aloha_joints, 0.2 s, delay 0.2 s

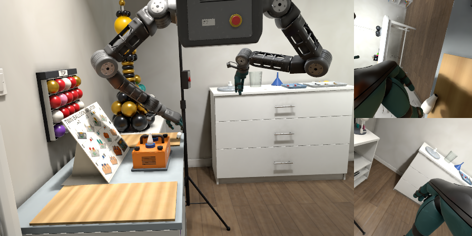R joints 5 43 -47 134 0 -83 61, 370 -139 254, 0 0 -100, 100 -1 0, 96, tips 15 -12 123, 21 106 124, 4 106 125, -13 107 122. L joints -23 53 -31 104 99 -24 -141, 292 220 74, 61 -16 -78, 29 96 3, 24, tips 15 -20 125, 15 -74 126, 6 -43 74, -10 -40 66. Torso joints 505. Base. Camera -1239 100 476, 97 7 -22, 6 -100 -6
[-0.402, 0.928, -0.540, 1.813, 1.733, -0.424, -2.455, 0.25, 0.015, -0.020, 0.125, 0.015, -0.074, 0.126, 0.006, -0.043, 0.074, -0.010, -0.040, 0.066, 0.087, 0.746, -0.828, 2.336, -0.003, -1.443, 1.058, 1.00, 0.015, -0.012, 0.123, 0.021, 0.106, 0.124, 0.004, 0.106, 0.125, -0.013, 0.107, 0.122, 0.505, 0.000, 0.000, 0.000]

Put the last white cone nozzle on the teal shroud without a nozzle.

[-0.381, 0.841, -0.505, 1.744, 1.794, -0.450, -2.561, 0.24, 0.015, -0.020, 0.125, 0.015, -0.074, 0.126, 0.006, -0.043, 0.074, -0.010, -0.041, 0.066, 0.087, 0.747, -0.828, 2.336, -0.003, -1.442, 1.059, 1.00, 0.015, -0.012, 0.123, 0.021, 0.106, 0.124, 0.004, 0.106, 0.125, -0.013, 0.107, 0.122, 0.505, 0.000, 0.000, 0.000]
